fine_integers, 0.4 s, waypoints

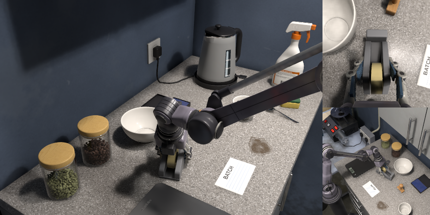R 441 -118 25, 13 -41 -90, -95 -31 1, 58. Camera 89 509 636, 45 -72 -53, -84 -54 0
44071,-11764,2502,22993,-16579,5073,5793

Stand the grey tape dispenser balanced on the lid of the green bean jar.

44087,-11711,4112,22996,-16573,5110,5594
